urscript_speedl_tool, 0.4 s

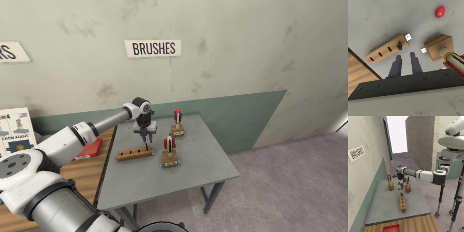R -146 489 445, 0 100 1, 100 0 -5, 24. Base. Camera 629, 0 59 81, 100 0 0

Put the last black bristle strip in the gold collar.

speedl(in_tool([0.017, -0.034, 0.123, 0.01, 0.00, -0.56]), a=5)
rq_move(200)
set_base([0.000, 0.000, 0.000])
